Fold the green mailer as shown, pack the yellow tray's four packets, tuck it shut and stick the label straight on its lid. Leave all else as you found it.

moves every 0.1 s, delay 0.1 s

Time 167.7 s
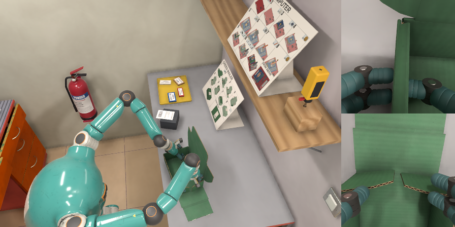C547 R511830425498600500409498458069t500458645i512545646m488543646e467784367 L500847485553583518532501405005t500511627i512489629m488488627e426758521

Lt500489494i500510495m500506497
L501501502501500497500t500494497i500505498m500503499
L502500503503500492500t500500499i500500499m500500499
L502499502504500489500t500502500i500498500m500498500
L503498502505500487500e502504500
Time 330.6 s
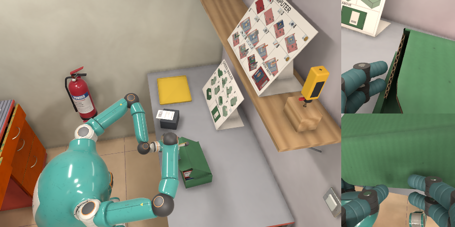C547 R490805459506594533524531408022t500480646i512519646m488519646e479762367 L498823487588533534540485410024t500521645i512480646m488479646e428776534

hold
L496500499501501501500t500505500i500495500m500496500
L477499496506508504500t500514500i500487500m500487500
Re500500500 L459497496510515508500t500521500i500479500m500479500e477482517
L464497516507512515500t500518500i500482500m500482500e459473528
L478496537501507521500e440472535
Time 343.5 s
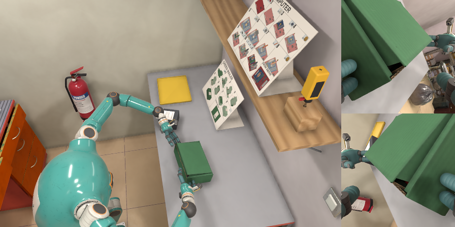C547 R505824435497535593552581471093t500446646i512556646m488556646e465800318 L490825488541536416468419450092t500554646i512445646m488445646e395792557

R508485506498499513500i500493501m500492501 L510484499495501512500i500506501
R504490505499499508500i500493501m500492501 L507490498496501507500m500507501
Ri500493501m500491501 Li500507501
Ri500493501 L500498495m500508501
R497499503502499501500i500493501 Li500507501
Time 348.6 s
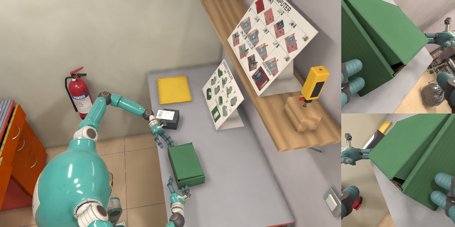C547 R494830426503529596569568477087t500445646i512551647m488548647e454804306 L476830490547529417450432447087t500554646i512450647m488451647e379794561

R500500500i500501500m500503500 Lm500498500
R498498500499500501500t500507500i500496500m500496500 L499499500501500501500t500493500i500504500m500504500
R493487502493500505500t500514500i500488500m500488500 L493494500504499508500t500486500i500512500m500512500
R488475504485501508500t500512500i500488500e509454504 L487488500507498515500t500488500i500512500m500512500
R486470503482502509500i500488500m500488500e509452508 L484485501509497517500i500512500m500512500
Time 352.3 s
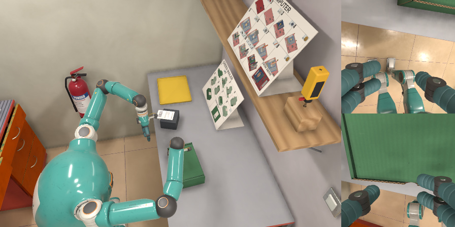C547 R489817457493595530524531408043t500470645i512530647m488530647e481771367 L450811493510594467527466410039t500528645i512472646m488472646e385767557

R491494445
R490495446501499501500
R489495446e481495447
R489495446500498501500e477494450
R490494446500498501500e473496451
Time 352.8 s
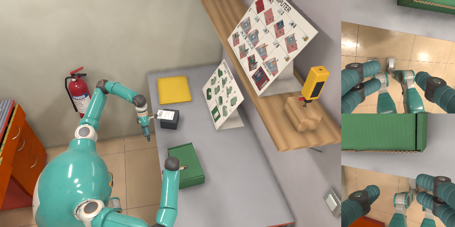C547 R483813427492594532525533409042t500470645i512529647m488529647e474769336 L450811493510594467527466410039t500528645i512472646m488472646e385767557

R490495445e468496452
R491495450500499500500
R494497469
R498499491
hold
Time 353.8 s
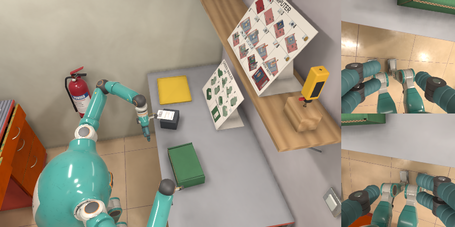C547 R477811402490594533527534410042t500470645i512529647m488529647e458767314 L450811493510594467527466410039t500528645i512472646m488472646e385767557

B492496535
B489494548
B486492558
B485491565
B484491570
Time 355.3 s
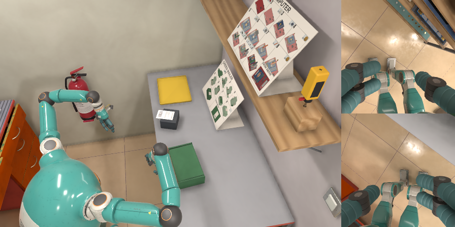C547 R460811443475594524567534434042t500470645i512529647m488529647e487767357 L392811510525594476567466435039t500528645i512472646m488472646e304767534

hold
hold
hold
L515502518499493495500t500496500i500505500m500505500
L529503536498487490500
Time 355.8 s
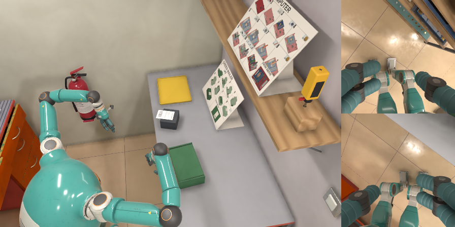C547 R461811443475594524567534434042t500470645i512529647m488529647e486767357 L392811510524594476567466434039t500528645i512472646m488472646e305767534

L534504543498485488500t500496500i500505500m500505500
L534504543497485487500t500496500i500505500m500505500
L534504542497485487500t500496500i500505500m500504500
L535504542497485487500t500498500i500502500m500502500e510506504
L535504542496485487500t500491497i500506498m500507498
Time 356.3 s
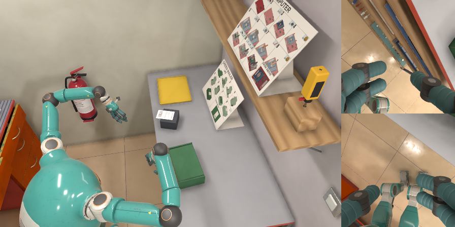C547 R461811443475594524567534434042t500470645i512529647m488529647e486767357 L411813531549585480573447456026t500522645i512479646m488480646e308772536

L534503542495486487500t500498500i500502500m500502500
L535504543494486486500t500494499i500505499m500505499
L534505542494487486500t500503502i500498501m500498501
L535505542493487486500
L532504538493488487500m500497501
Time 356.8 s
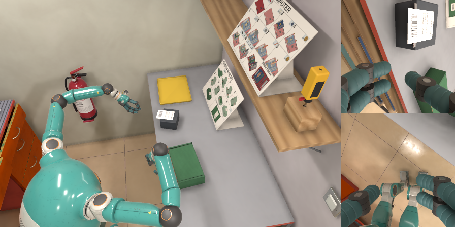C547 R461811443475594524567534434042t500470645i512529647m488529647e486768357 L432815554572568487566427482016t500517644i512484646m488484646e318779539

L520503523496492491500
hold
L500499501
L500499500
L502501500
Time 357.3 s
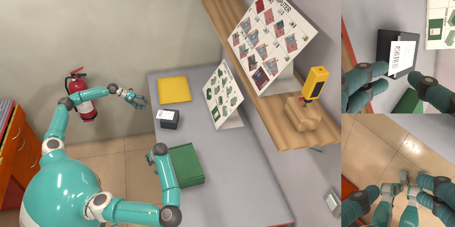C547 R460811443475594524567534434042t500470645i512529647m488529647e486768357 L441815565582557492557418495021t500520646i512481646m488481647e324784540

L506507498500502495500
L511514497499503490500
L513519497498503488500
L514518496499503488500
L514518496499503488500
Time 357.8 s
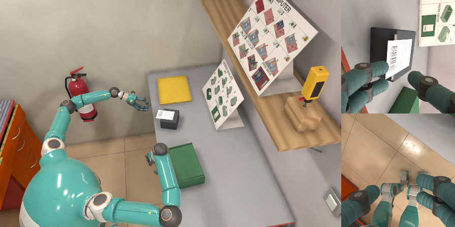C547 R461811443475594524567534434042t500470645i512529647m488529647e486768357 L445820564588547488547412494022t500520646i512481646m488481647e325792541

L513516497499503489500
L507510498499502493500
L502504499
hold
hold
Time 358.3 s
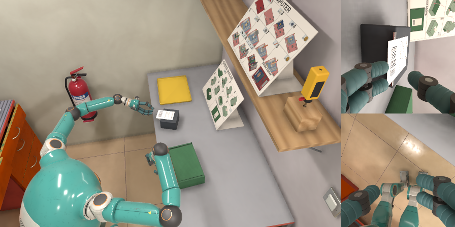C547 R461811443475594524567534434042t500470645i512529647m488529647e486768357 L450826562593533484532405495022t500520646i512481646m488481647e328805539

L503505499499501496500
L506510498499502491500
L507512498499502490500
L507511498498502490500
L508511498498502490500
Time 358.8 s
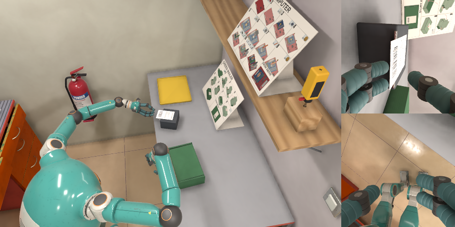C547 R461811443475594524567534434042t500470645i512529647m488529647e486768357 L453829561596523481522403495022t500520646i512481646m488481647e331813537

L509510498499501491500
L512507497499500492500
L514505497498500493500
L510503498
hold
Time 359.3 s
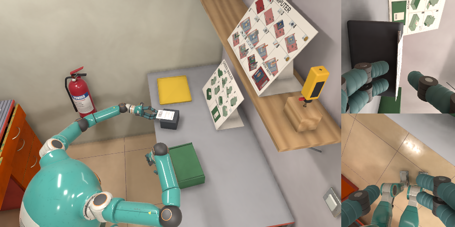C547 R461811443475594524567534434042t500470645i512529647m488529647e486768357 L458833560598506479506400499022t500520646i512481646m488481647e339825532

hold
hold
Lt500495500i500505500m500505500
hold
Lt500494500i500505500m500505500
Lt500494500i500505500m500505500
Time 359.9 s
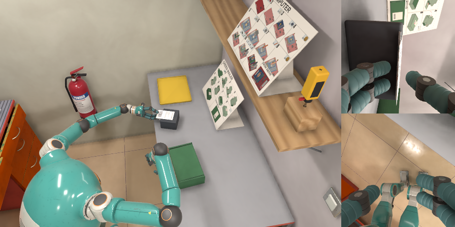C547 R461811443475594524567534434042t500470645i512529647m488529647e486768357 L459834560598505479505400499015t500516646i512484647m488484647e340826531

Lt500495500i500505500m500505500
Lt500494500i500505500m500505500
Lt500494500i500505500m500506500
Li500505500m500506500
Lt500499500i500501500m500501500
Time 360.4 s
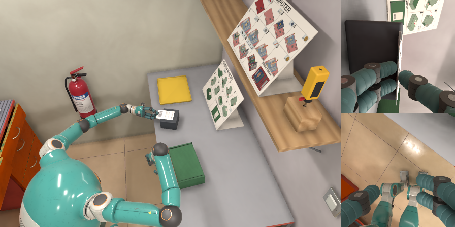C547 R461811443475594524567534434042t500470645i512529647m488529647e486768357 L459834560598505479505400499000t500508646i512491647m488492647e340826531

Lt500495497i500502498m500503498
Lt500491495i500505497m500506496
Lt500489494i500508496m500508496
Lt500490495i500507497
L499496500501500501500
L497487500501500504500
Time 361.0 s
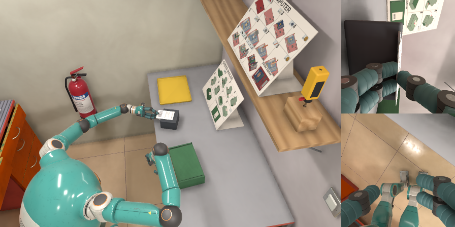C547 R461811443475594524567534434042t500470645i512529647m488529647e486768357 L459834560598505479505400499000t500506645i512493646m488493646e340826531

L496475501501500505500
L493464502501500504500
L493459501501500504500e488466512
L494457501500500504500e489463511
L496467501500500503500
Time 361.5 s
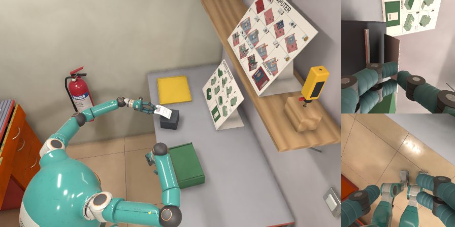C547 R460811443475594524567534434042t500470645i512529647m488529647e486767357 L457819560597513479513401497000t500506645i512493646m488493646e334813537

L498486500
hold
hold
hold
B496498499
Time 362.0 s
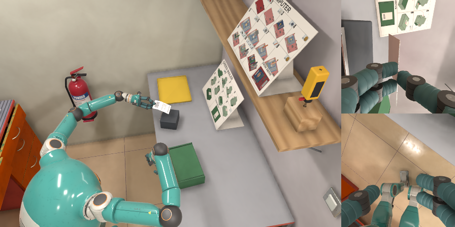C547 R461811443475594524567534434042t500470645i512529647m488529647e486767357 L456811560596516479516401497000t500506645i512493646m488493646e333806539

B485494498
B471488497
B459484496
B456482495
B460484496
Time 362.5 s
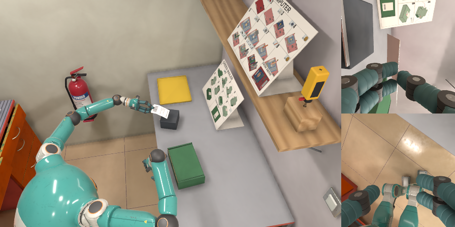C547 R456811431475594524566534434042t500470645i512529647m488529647e481767345 L453811548596516478515401497000t500506645i512493646m488493646e329806528

B471488497
B487495498
L501503504
hold
hold
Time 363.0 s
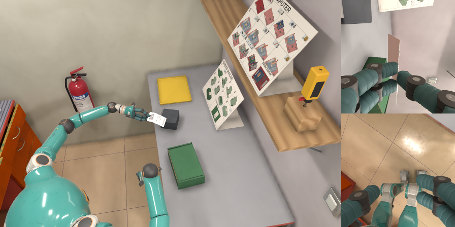C547 R451811417476594525566534433042t500470645i512529647m488529647e475767330 L449810534596516477515401496000t500506645i512493646m488493646e325806515

hold
hold
hold
hold
hold
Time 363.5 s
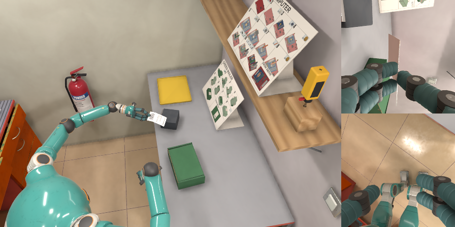C547 R451811418476594524566534433042t500470645i512529647m488529647e476767331 L449811535596516477515401496000t500506645i512493646m488493646e326806515

R517499510500508499500 L525501487500497501500
R535498521501516499500 L549502475500493501500t500485492i500511495m500513494
R542499525502519499500 L558502466500492501500t500481489i500515493m500516492
R541498524502519499500 L553502464500491501500t500480489m500516492
R534497521502516499500 L543501466500492501500
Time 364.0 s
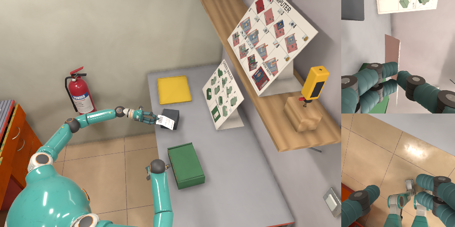C547 R464810425482594530552535422042t500470645i512529647m488529647e477768334 L466812525597517485517401498000t500506645i512493646m488494646e336804514

R529498518502514499500 L534501468500494501500
R526499516502512499500e501498510 L529501469500494501500m500516492
R526499516502512499500 L526500467500494501500e535446484
R527498516503513500500 L523501467500494501500e536455479
R527498517503513500500 L522503465501493502500e536465475
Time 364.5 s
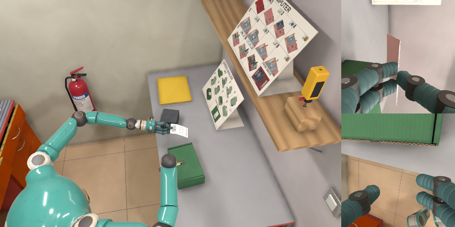C547 R481809435492593536530537412042t500470645i512529647m488529647e478769341 L485812506598518497518402501000t500505645i512494646m488494646e355782508

R532499520503515500500e500501507 L522504455501492502500e539465467
R537498523504517500500e502504519 L520503444500491502500
R540497524504518501500 L514502438500490502500
R540498525505518501500 L507503435500489502500
R540498524506518501500 L497504437499489502500
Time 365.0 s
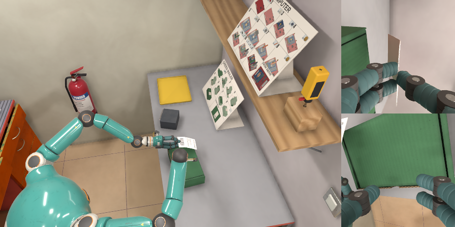C547 R501808446502590543502543410042t500470645i512529647m488529647e480770351 L495814479597521512521402503000t500505645i512494646m488494646e375763488

R538498524506518501500 L490503438499490502500
R524499515504511501500 L492502461500494502500
R508499506502504500500 L497501487
hold
hold
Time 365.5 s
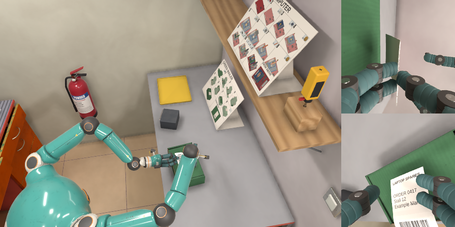C547 R516807455511587548480550415042t500470645i512529647m488529647e480772361 L491815455594524525524403506000t500505645i512494646m488494646e385756471

R500500499
hold
hold
L501500500
hold
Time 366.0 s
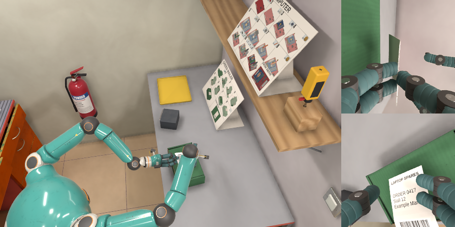C547 R516807455511587549480550416042t500470645i512529647m488529647e480772361 L491815455594524524524403506000t500505645i512494646m488494646e385756471

hold
hold
R500506507 L501505500499500502500
R499512514 L502510500498500505500
R499515516 L503513501498500506500e504500493
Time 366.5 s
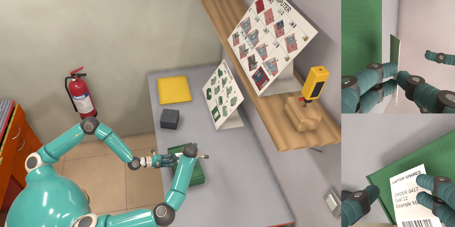C547 R516809457511587549480550416042t500470645i512529647m488529647e480773362 L492817455593527524526404507000t500505645i512494646m488494646e385756471

R499515515 L504513502499500506500
R499515515 L503513501499500506500
R499515515 L502511501498500505500
R499518511 L501507500499500503500
R499520506
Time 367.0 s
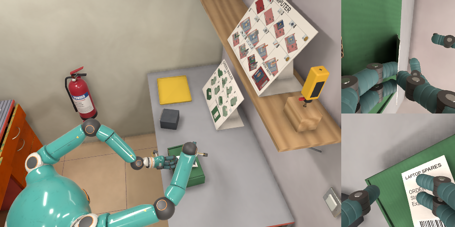C547 R516817466511587549480550416042t500470645i512529647m488529647e479776369 L493824456590537523535407509000t500505645i512494646m488494646e386757468

R500518502
R499514501
R499512500 L500500501
R499510500
R500506500
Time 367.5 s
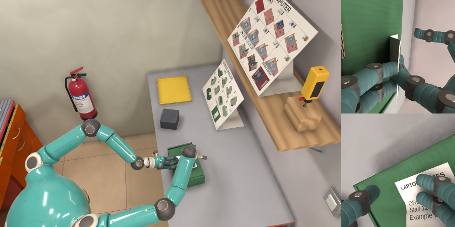C547 R516825467511587549480550416041t500470645i512528647m488528646e479781370 L493824456590537523536407509000t500505645i512494646m488494646e387757468

hold
Ri500503500
Rm500502500
Lt500486492i500512495m500513494
R500504500i500504501m500503501 L500499500499500501500t500495497i500504498m500504498
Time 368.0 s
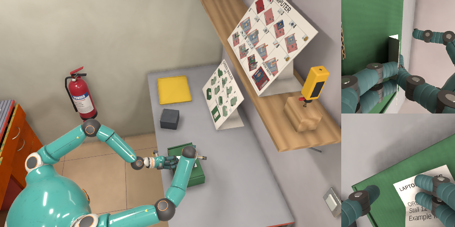C547 R516826466511587548480550416040t500470645i512527646m488527646e479781370 L493824456590537523536407509000t500505645i512493646m488494646e387757468

L500498500t500501500i500499500m500499500
R500505500i500505501 L500497500500500501500t500502500i500498500m500498500
Rm500504501 Lt500503500i500496500m500497500
R495506499i500506501 Lt500504500i500495500m500496500
R490506498i500506502 Lt500506500i500493500m500494500
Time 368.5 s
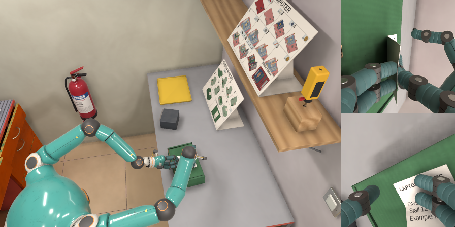C547 R515826466512587549480550416040t500470645i512527646m488527646e479781370 L493823456589539523537408509001t500509645i512491646m488490646e386756468

R487505496i500507502m500505502e502497492 L501500500t500506500i500492501m500494500
R488505496i500508502m500506502e501496491 L501500500i500492501m500497500
R493505497i500508502m500507502
Ri500509502 L500500500i500497501m500502500
Rm500507501 L496501499i500502500
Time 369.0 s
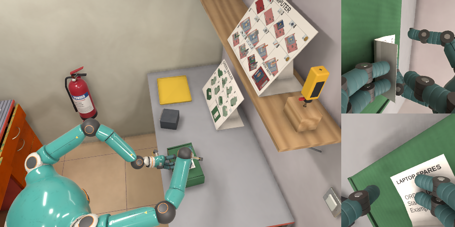C547 R511826465512586549480550416040t500470645i512527646m488527647e480779366 L493823455589539523537408509015t500515645i512482646m488484647e386756467

Ri500509502m500508501 L492500498i500504500
L491499498
Ri500510502m500508501 L491500497
Rm500508501 L491500497
Ri500510502m500508501 L492499498
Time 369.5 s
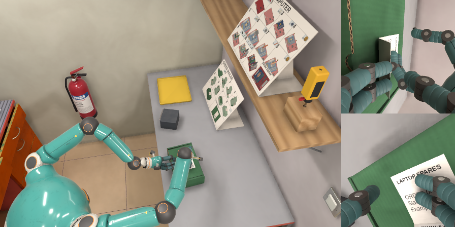C547 R511826465512586549480550416040t500470645i512527646m488528646e480779366 L489823454589539523537408509013t500515645i512485647m488486647e385754469

Ri500511502m500509501 L495500498
R499506499
Ri500511502 L500500500
Ri500512502
R500506499 L499499502
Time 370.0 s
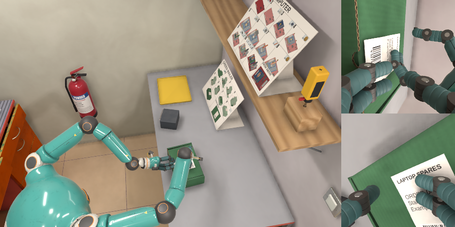C547 R511826465512586549480550416041t500470645i512528646m488529646e480779366 L487823454589539523537408509013t500515645i512485647m488486647e384753470

R506505501m500509502 L493495509
R512505503 L487490517500499499500
R516505503i500511502 L484488521500499498500
R516506502m500505501 L484489521500500498500
R514506494i500508502 L488490523500500500500e481494520
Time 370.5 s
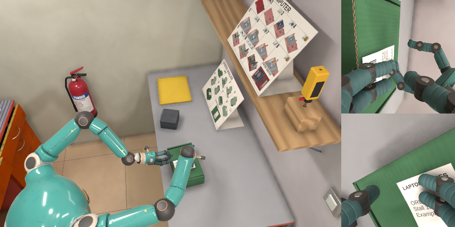C547 R514825467511587549480550416045t500470645i512532647m488532647e479780369 L481818461590537524535407510013t500515645i512485647m488486647e379750475

R509507487i500507502m500503501 L492491524500500502500e481497520
R501506485 L493492524499500503500
R493506487i500508501 L493492525499500503500
R486505491m500504500 L493491524499500503500
R483505493i500508501 L493491524499500503500e483495512
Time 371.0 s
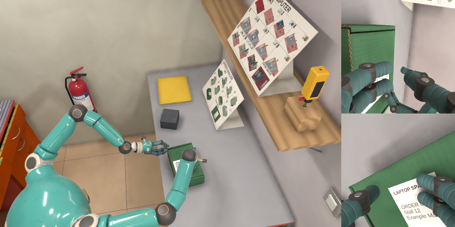C547 R515825462512586549480550416043t500470645i512529647m488530647e480780365 L476813474589540523539408510013t500515645i512485647m488486647e369747485

R482505493m500503500 L493492525499500503500e482499515
R481505494 L493493523
R477504493m500502500 L496495514500500501500
R473504492m500501500 L499498504500500501500
R473504493i500507500
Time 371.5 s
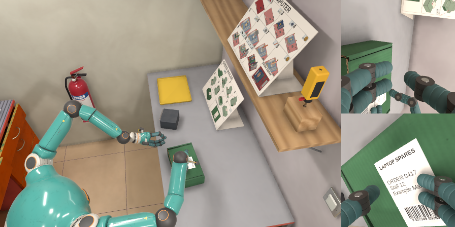C547 R504826458512587549480550416044t500470645i512530647m488531647e481778358 L473809485587544523542410511013t500515645i512485647m488486647e361745490

R475503498m500500501
R481503511 L500501501
R489503522i500505501m500499500
R500503523
R510503519i500503501m500498499
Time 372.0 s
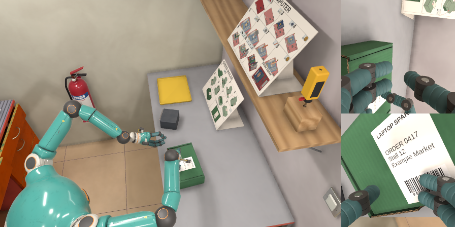C547 R494826462512587548480550415045t500470645i512532646m488531647e481777360 L473809485587544523542410511013t500515645i512485647m488486647e361744490

R520503514i500502501
R527504510i500501501
R529504508
R530504508i500502501
R530504508
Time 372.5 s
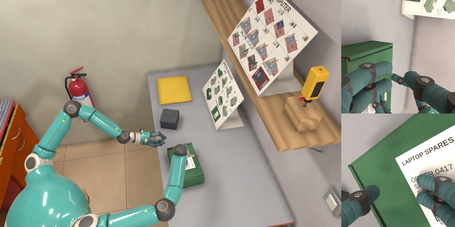C547 R506826470511587548480550415042t500470645i512529646m488529646e479780369 L473809485587544523542410511013t500515645i512485647m488486647e361745490

R528504507
R517504504
R507504501i500505502
Rm500501501
Ri500506502
hold
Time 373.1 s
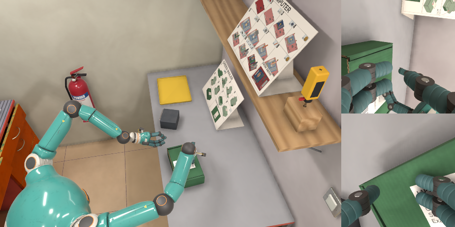C547 R515826472511587549480550416041t500470645i512528647m488528646e478782376 L473809485587544523542410511013t500515645i512485647m488486647e361745490

hold
Rm500502500 L501501501
Ri500507501
hold
Rm500502501 L501501500
Ri500507502m500502501
hold
R502494494
R501475484e503483484 L501501501
R499461472i500502500
